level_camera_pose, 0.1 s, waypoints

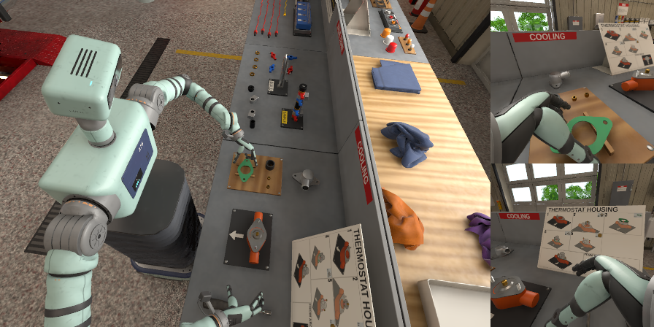R 29 803 69, 15 71 69, 98 0 -21, 81, tips 13 -10 103, 18 89 104, 3 90 105. L 35 888 591, -9 76 -65, -99 0 14, 61, tips 13 11 103, 13 -89 104, 5 -37 62. Base. Camera 1758, 3 83 55, 100 -4 0
R507701267515571569598500479081t500500500i500500500m500500500 L509722398491576435401500514061t500500500i500500500m500500500 B500500500

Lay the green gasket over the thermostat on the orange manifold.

R507701267516570569598500478081 L509724397491576435401500514061t500499500i500501500
